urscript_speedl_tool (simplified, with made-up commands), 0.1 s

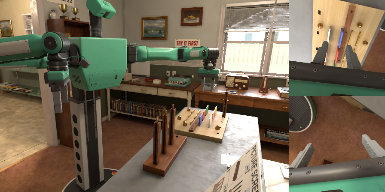R -288 207 672, 0 100 0, 20 0 -98, 110. L 372 252 1140, -1 100 -1, -89 0 45, 40. Base. Camera 527, 0 25 97, 100 -1 0

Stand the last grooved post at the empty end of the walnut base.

right: speedl(in_tool([0.003, -0.002, -0.001, 0.00, 0.00, 0.00]), a=5)
right: rq_move(0)
left: speedl(in_tool([-0.217, -0.077, 0.001, 0.00, 0.00, 0.00]), a=5)
left: rq_move(161)
set_base([0.000, 0.000, 0.00])
